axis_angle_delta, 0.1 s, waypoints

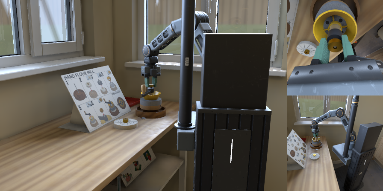R 383 353 952, 0 0 -100, 47 -88 0, 31. Base. Camera -1286 192 1274, 97 12 -22, 12 -99 0

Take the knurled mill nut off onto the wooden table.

position: 0.0 0.0 0.0; rotation: 0.00 0.00 1.00 38.2; gripper: 1.8
base: 0.0 0.0 0.1
